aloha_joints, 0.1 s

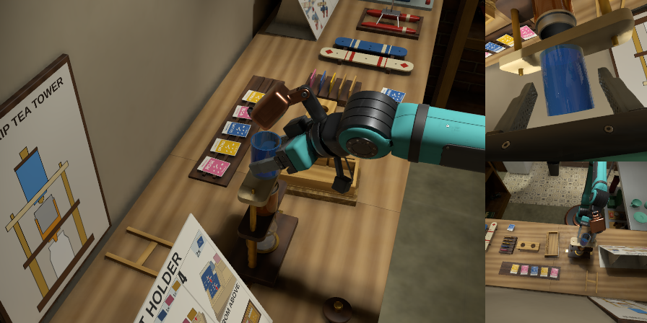R joints -42 -18 112 -15 37 20, 516 363 278, 66 39 -64, -50 86 0, 78. Base. Camera -120 723 918, 67 -32 -67, -43 -90 0
[-0.735, -0.311, 1.960, -0.270, 0.642, 0.352, 0.71, 0.000, 0.000, 0.000]

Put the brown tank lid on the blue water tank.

[-0.800, -0.396, 2.022, -0.363, 0.709, 0.478, 0.71, 0.000, 0.000, 0.000]
